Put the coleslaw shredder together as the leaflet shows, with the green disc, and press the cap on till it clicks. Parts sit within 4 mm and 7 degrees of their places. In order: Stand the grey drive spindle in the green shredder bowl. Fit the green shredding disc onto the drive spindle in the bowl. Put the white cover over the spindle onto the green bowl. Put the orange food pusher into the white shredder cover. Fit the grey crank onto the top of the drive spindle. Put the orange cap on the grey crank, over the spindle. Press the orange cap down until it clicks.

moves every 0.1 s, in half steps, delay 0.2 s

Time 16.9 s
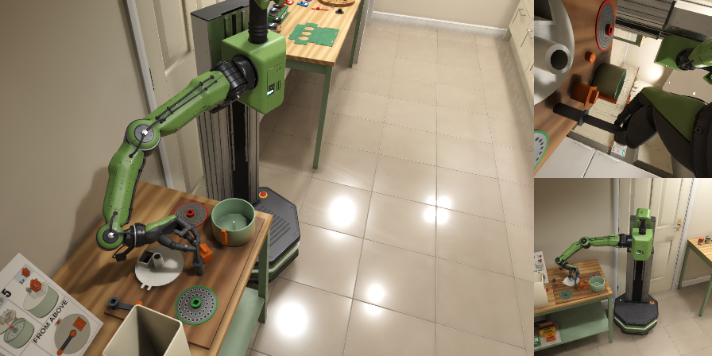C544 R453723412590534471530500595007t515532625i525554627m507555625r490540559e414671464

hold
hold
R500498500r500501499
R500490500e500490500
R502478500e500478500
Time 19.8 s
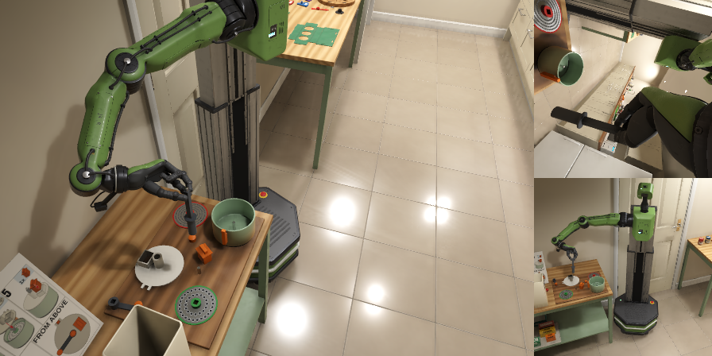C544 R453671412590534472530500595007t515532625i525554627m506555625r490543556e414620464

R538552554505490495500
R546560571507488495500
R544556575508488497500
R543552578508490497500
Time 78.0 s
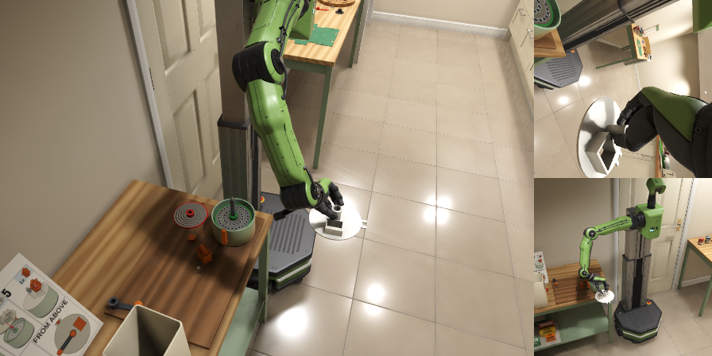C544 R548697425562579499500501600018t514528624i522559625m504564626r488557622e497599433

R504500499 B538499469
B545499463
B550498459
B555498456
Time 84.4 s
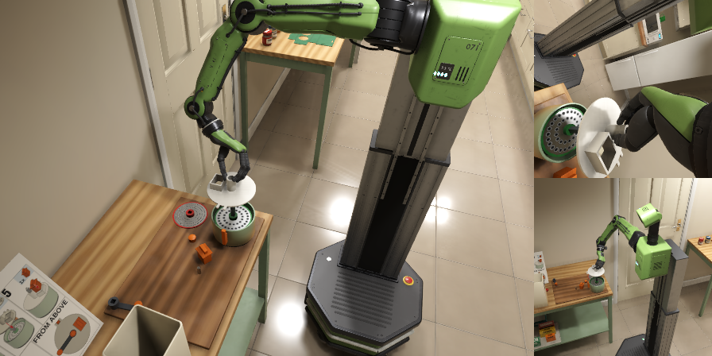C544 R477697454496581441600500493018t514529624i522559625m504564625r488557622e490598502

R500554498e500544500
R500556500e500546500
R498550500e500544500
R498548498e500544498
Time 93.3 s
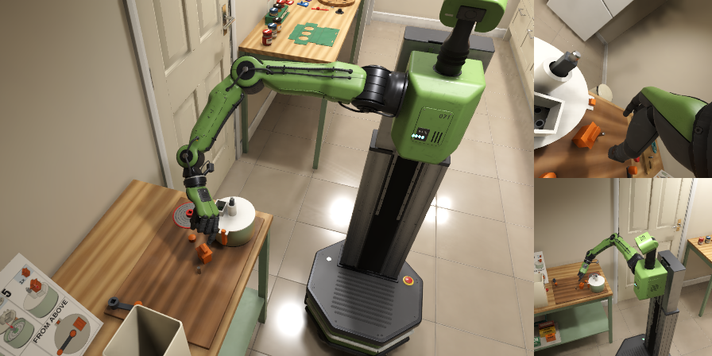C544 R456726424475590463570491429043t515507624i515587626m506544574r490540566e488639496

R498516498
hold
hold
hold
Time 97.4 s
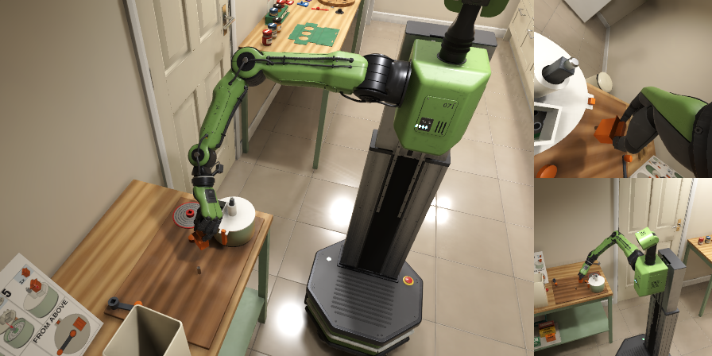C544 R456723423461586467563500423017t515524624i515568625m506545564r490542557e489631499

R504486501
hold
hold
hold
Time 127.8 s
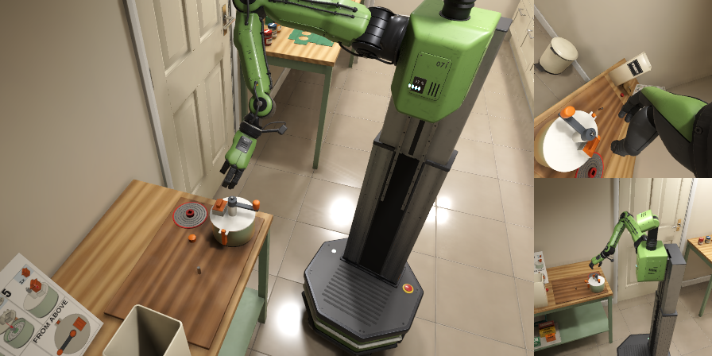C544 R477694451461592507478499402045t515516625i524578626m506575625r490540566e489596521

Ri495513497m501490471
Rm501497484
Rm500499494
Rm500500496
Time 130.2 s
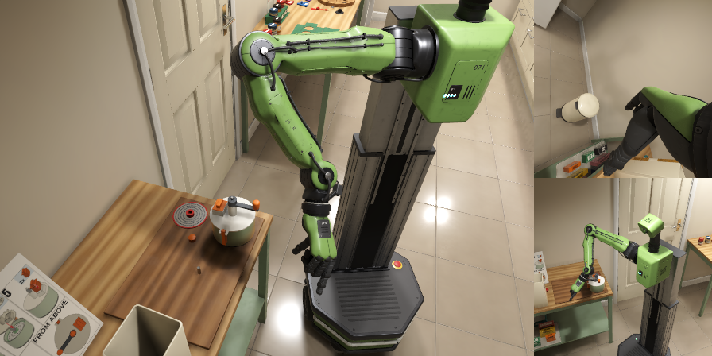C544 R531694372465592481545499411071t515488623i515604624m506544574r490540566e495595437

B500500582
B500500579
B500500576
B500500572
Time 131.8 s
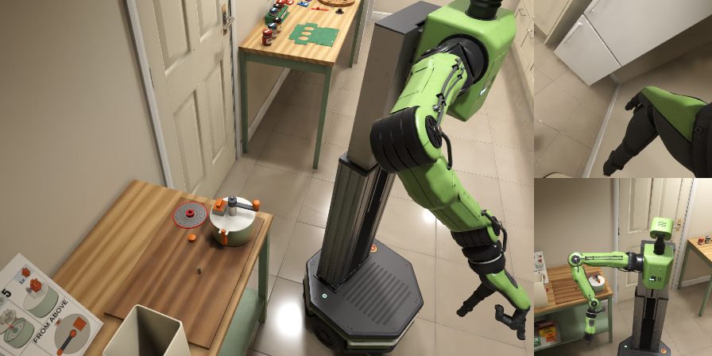C544 R623694345485592463591499459071t515488623i515604624m506544574r490540566e557595371

B486500498
B478500498
B470500498
B463500498
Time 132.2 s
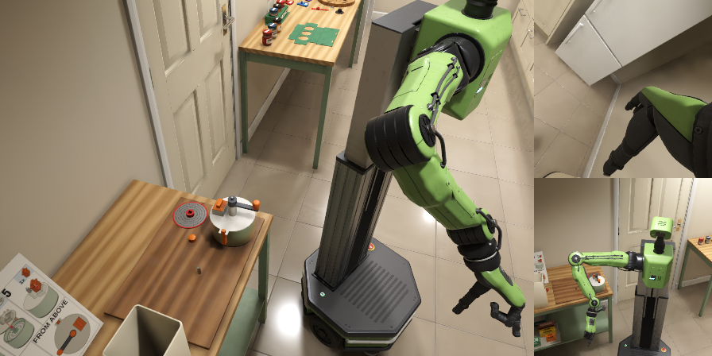C544 R620694347485592464591499459071t515488623i515604624m506544574r490540566e555596373

B457500498
B451500498
B446501498
B441501497
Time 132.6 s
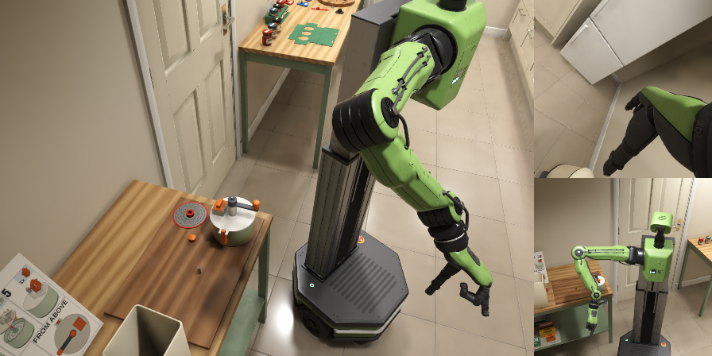C544 R607694359485592464591499458071t515488623i515604624m506544574r490540566e543596384

B436500498
B433500500
B430500498
B429500497
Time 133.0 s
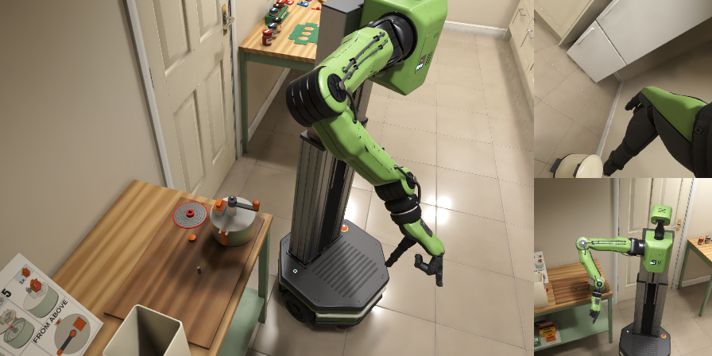C544 R587694377484592464591499458071t515488623i515604624m506544574r490540566e524596402

B428501496
B428501496
B429500498
B430500499
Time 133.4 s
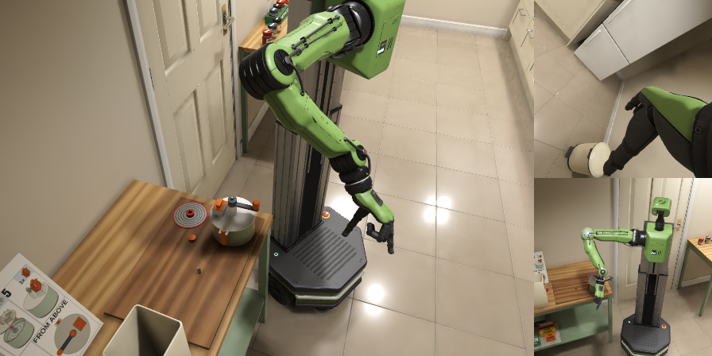C544 R564694399484592464590499456071t515488623i515604624m506544574r490540566e501596424

B433500497
B436500497
B440500498
B445500497
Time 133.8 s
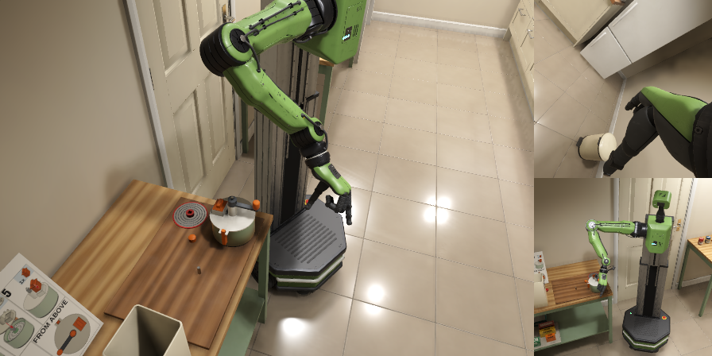C544 R542694421484592464590498456071t515488623i515604624m506544574r490540566e479596446

R502500500 B450500497
B456500498
B462500498
B469500498
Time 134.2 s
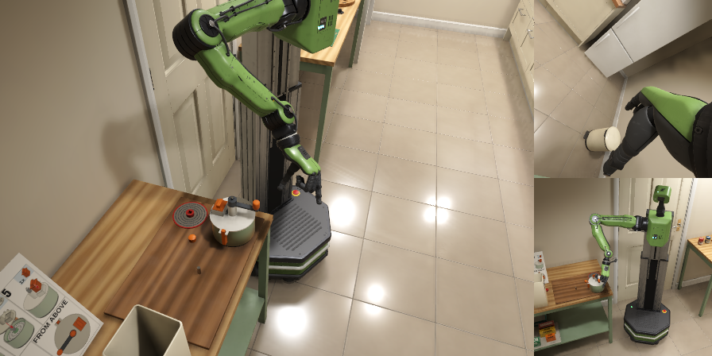C544 R524694438484592464589498455071t515488623i515604624m506544574r490540566e461596464

B476500499
B484500500
B492500500
hold
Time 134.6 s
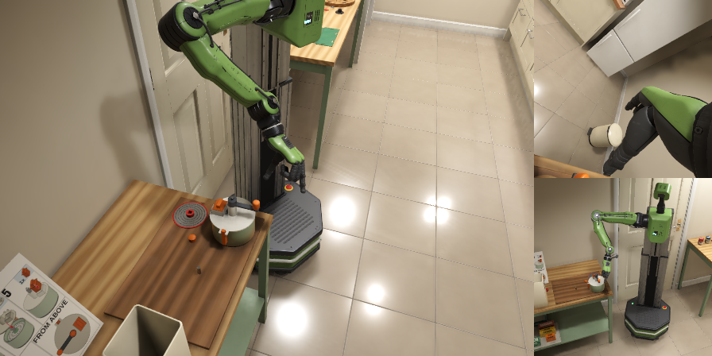C544 R515694447484592464589498455071t515488623i515604624m506544574r490540566e451596475

hold
hold
hold
hold
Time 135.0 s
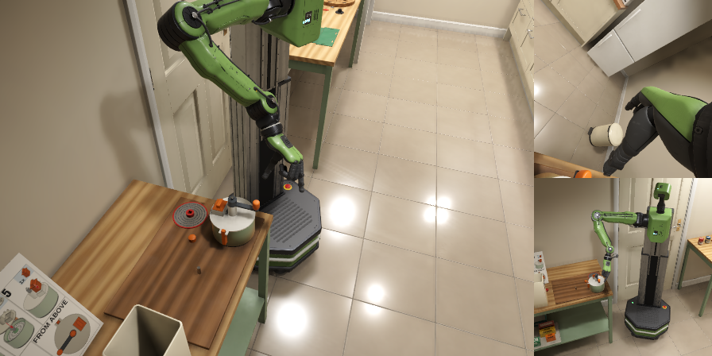C544 R515694447483592464589499455071t515488623i515604624m506544574r490540566e450596476

hold
hold
hold
hold
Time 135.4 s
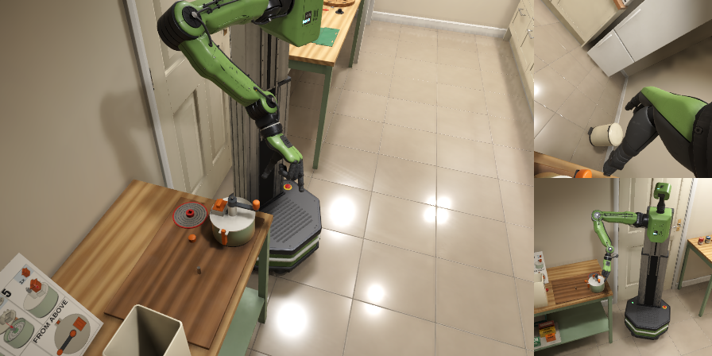C544 R515694447483592464589499455071t515488623i515604624m506544574r490540566e450596476

hold
R498502498500498500500t500503501i500499500
R484522491502488500500t500513501i500491501
R468544481506476501500t500516501i500488501
R456554471508468501500i500489500
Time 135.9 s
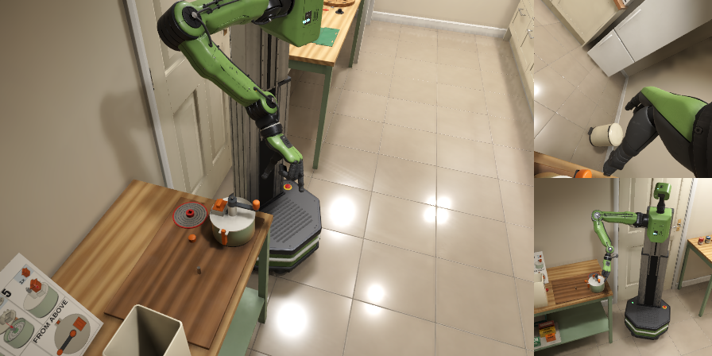C544 R515694447483592464590499455070t515488623i515604624m506544574r490540566e449596476

R447550465508466499500t500511500i500490500
R441544466507466495500t500513500i500489500
R432538472505466493500t500514500i500488500
R423530478505466493500t500511500i500489500
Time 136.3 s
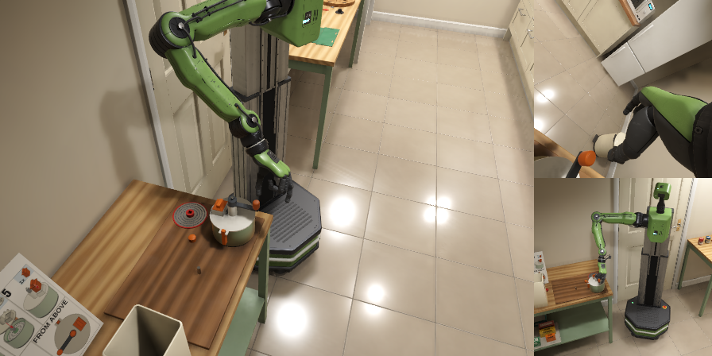C544 R506704441491594466597500475046t515505624i516589626m506544574r490540566e441605482

R414522483502468491500t500501500i500498500
R406514489500470490500t500507499i500493499m500500498r500500498
R400510496498470488500t500498500i500499500m500500501r500500501
R395504505494472487500t500504499i500492499m500500499r500500499
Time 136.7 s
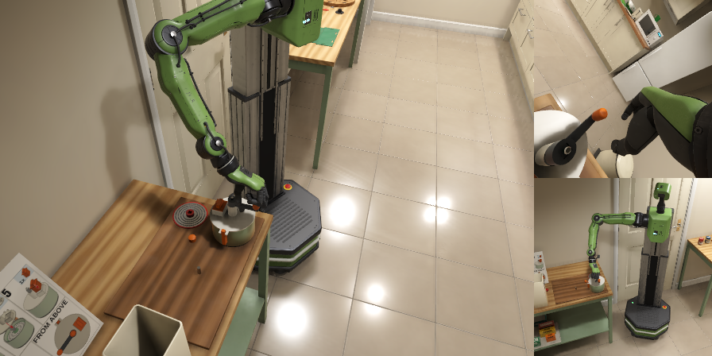C544 R490711436505595468600495500026t515518625i516577626m506543574r490540566e436611487

R395500513492476487500t500499500i499500500m500500501r500500501
R396498521488482488500t500507499i500494499m500500499r500500499
R399502527484486491500t500499500i500502500m500500501r500500501
R404514530479492494500
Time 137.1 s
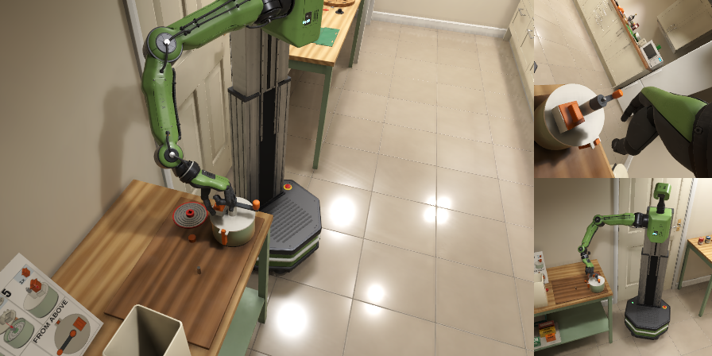C544 R468712436520592466597486521022t515520624i515572625m506543573r490540565e431618493

R415530526473500497500t500497501
R442546515474510505500
R472554503479516510500
R491536498487512508500
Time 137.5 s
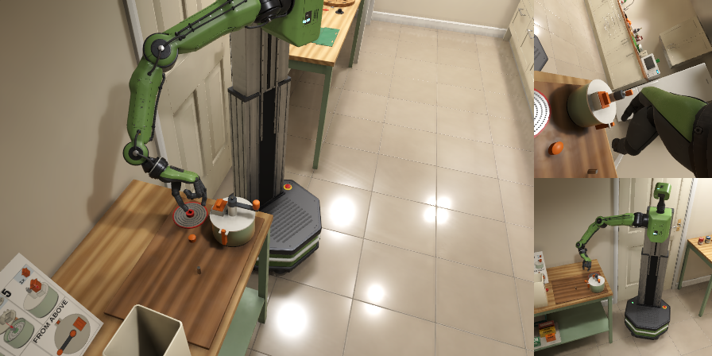C544 R448715442528584454595485529023t515520624i516573625m506543574r490540566e426627502

hold
R500502498
hold
hold
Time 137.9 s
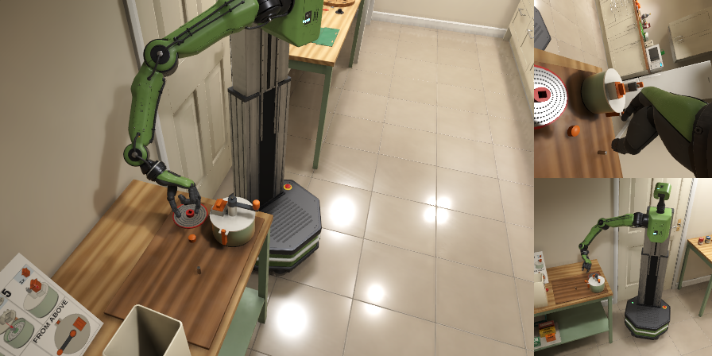C544 R443722442520580443597492523023t515520625i516574625m506543574r490540566e425632507

hold
R502502500
R502514500e500516500
R500532500e500532500
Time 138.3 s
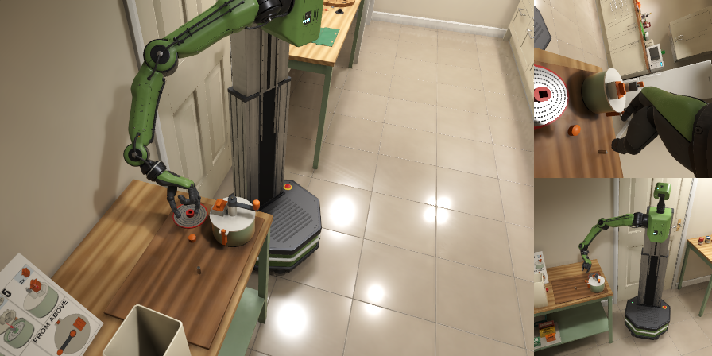C544 R443723442520580443597492523023t515520625i516574625m506543574r490540566e425632507

R500548500e500546502
R500556498e499552504
R500552498e501550504
R500550498e500548502
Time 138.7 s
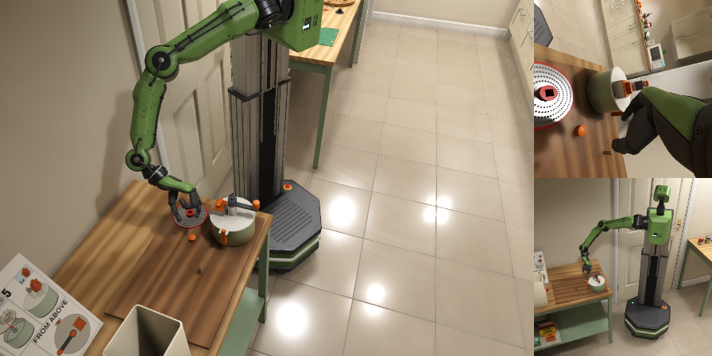C544 R443729442519580443597492523023t515520625i516574625m506543574r490540566e425638507

R500548498e500546502
R500542498e500542498
R500530498e501534496
hold
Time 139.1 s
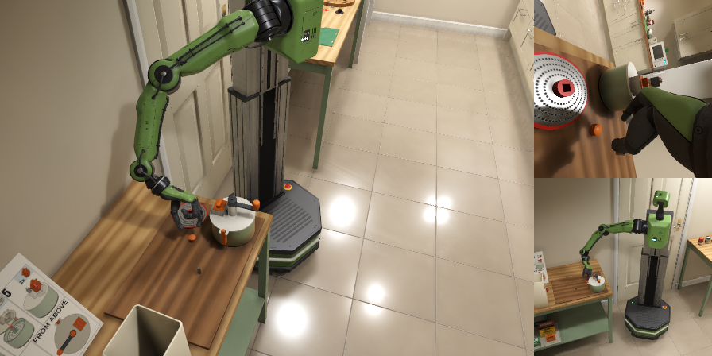C544 R443740442519580443597493522023t515520625i516574625m506543574r490540566e425649508

hold
hold
hold
hold
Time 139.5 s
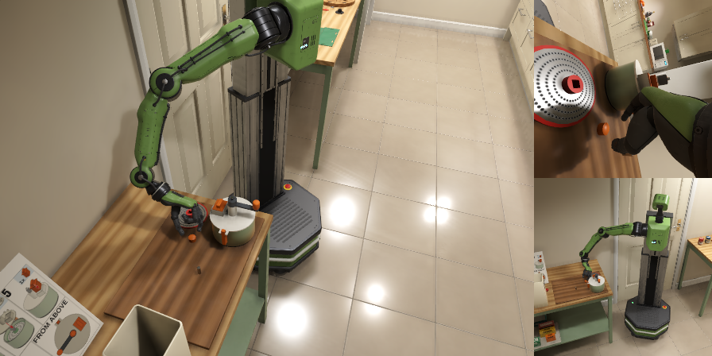C544 R443743441520580444597492523023t515520625i516574625m506543574r490540566e425653507

R502528502495508505500
R503550504490516510500
R503538506491512508500
hold
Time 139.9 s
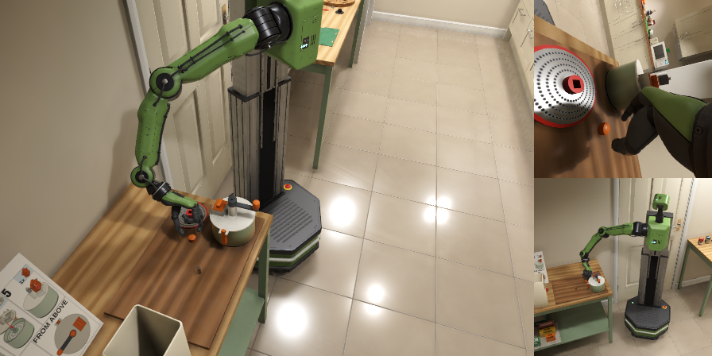C544 R443745441517580442598494521023t515520625i516574625m506543574r490540566e425654508

hold
hold
R502510502498504502500t500506500i499496501
R503520504495508505500
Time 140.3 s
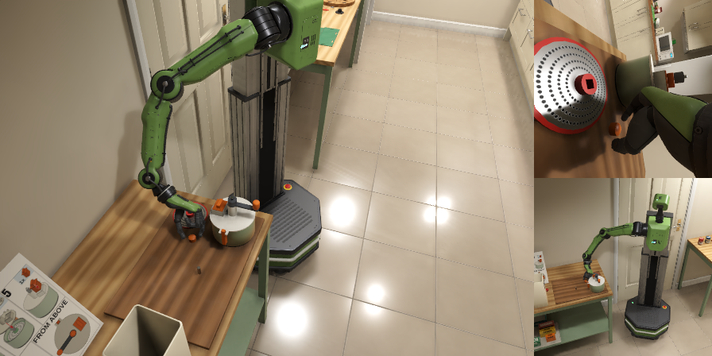C544 R443750442511578438599498516023t515520625i516574625m506543574r490540566e425657511

R501516504t500506500i500496500
R500506502t500505500i500493500
Rt500505500i500493500
Rt500505500i500494500
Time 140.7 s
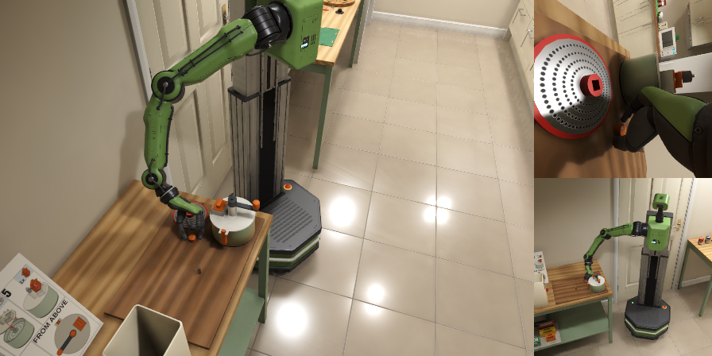C544 R444753442507577436599500512016t515525625i515571626m506543574r490540566e425659513

Rt500505500i501492500
Rt501502499i501494499
Rt501508497i502488496m500500498r500500498
Rt502515495i503483494m500500497r500500497
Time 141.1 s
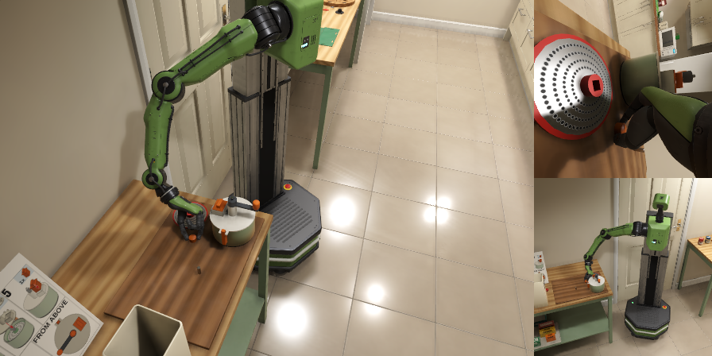C544 R444753442507576436599500512010t515530625i515566626m506543574r490540566e425659513

Rt501514496i502488496m500500497
Rt501509498i501493498m500500497r500500497
Rt501510497i501491497m500500497r500500497
Rt501508498i501493498m500500497
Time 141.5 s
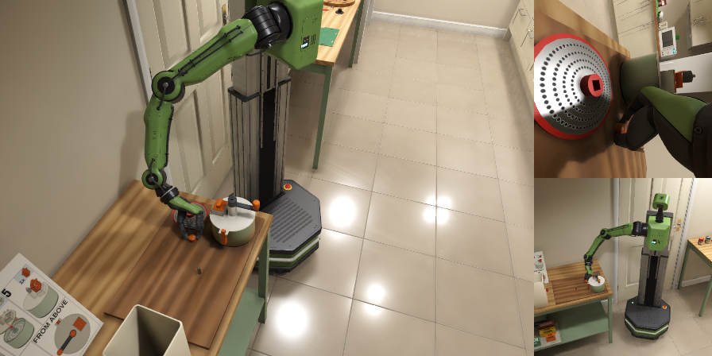C544 R444753442507576436599500512008t515530624i516563625m506544572r490540564e425659513

Rm500500497r500500497
R500494500m500500497
R500480500t501509498i501492498m500500497r500501497e500480498
R502464500t501508498m500500497e500464498
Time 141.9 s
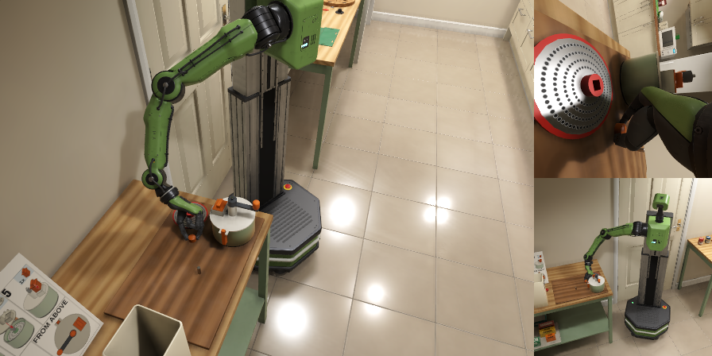C544 R444753442507576436599500512009t515529624i515563625m506544568r490540560e425659513

R502450502m500501498e500454498
R500440502m500501498r500501499e499446494
R500444502e499448496
R501450504e500454498
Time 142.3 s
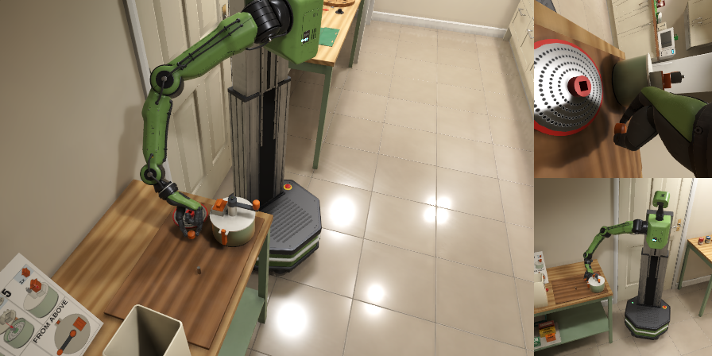C544 R444746442508577436599500513009t515530624i515564626m506544564r490541558e425653512

R501452504e500456500
R501452504e500456500
R503452504e500456500
R503452504e500456500
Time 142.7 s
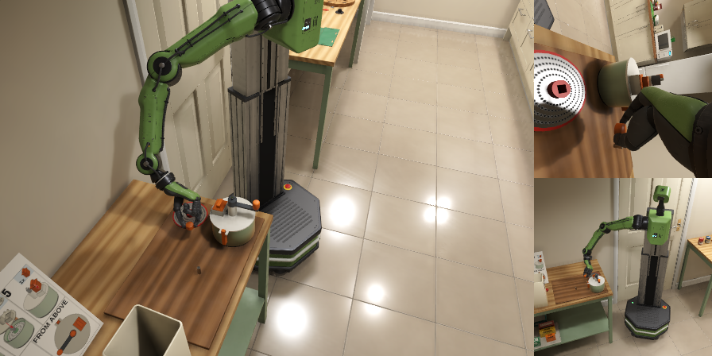C544 R443735442509577437599500513009t515530624i515564626m506545563r490542557e425642512

R500454502e500458500
R500464502e501464506
R500478502e501478504
hold
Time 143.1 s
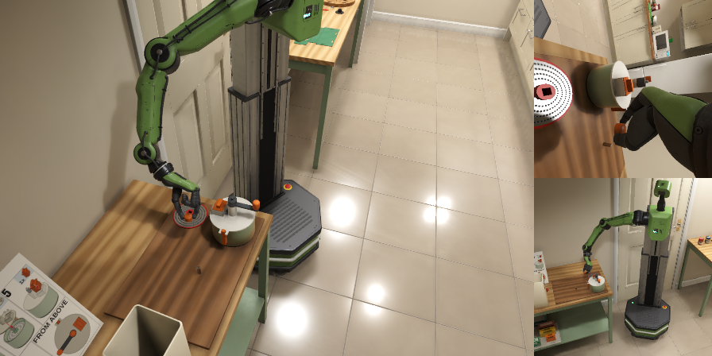C544 R444726442508577437599500513009t515530624i515564626m506545563r490542557e425632512

hold
hold
hold
hold
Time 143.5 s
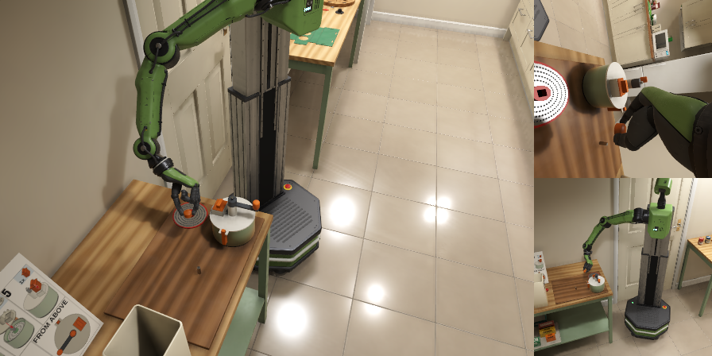C544 R444723442508577436599500512009t515530624i515564626m506545563r490542557e425629513

R523484506500486498500
R547470510499472496500
R555462512501466496500
R553462513501466496500
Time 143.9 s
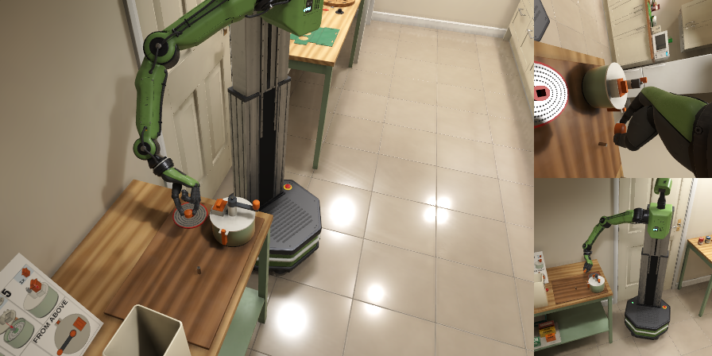C544 R445722443510576436599500516009t515530624i515564626m506545563r490542557e425628512

R552462515501466496500
R550462517503468495500
R550462519503468495500
R553464521503466495500
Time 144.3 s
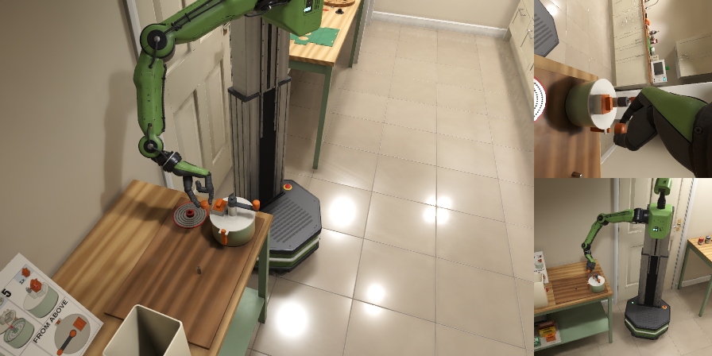C544 R457714445528576441592497540009t515530624i515564626m506545563r490542557e425620506

R553468523502468498500
R551476523500472498500
R541492515496480503500
R532504506493490505500
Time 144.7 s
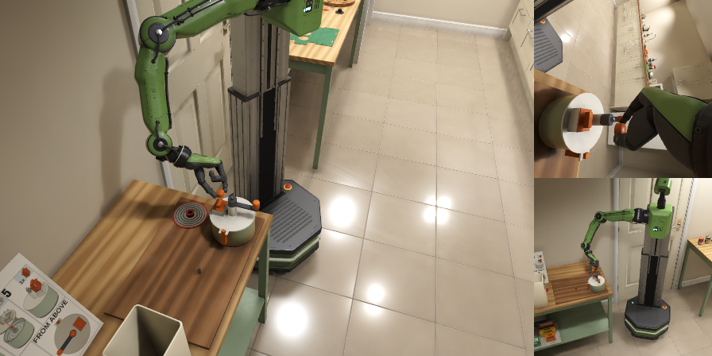C544 R469707450543576452579494561009t515530624i515564626m506545563r490542557e427612499

R516506501
hold
hold
hold
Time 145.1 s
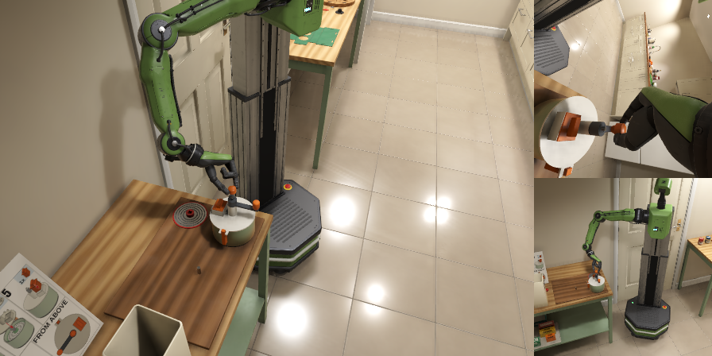C544 R476706452546576453573498568009t515530624i515564626m506545563r490542557e429610496

R500500500500500502500
R498500500500498502500
hold
hold
hold
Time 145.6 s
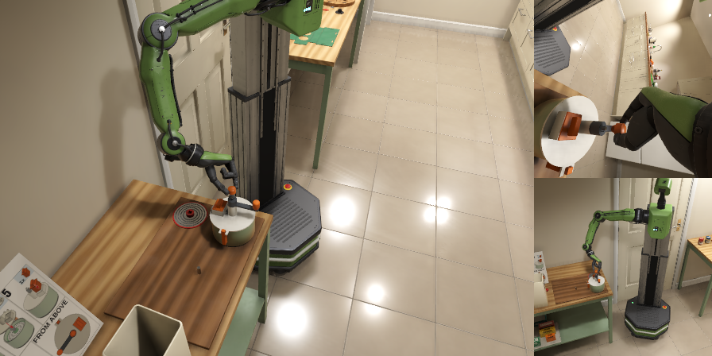C544 R476706452545576454573498568009t515530624i515564626m506545563r490542557e429609495

R500504500
R500518500e500516500
R500530500e500530500
R502536500e500534500
R502528500e500526500
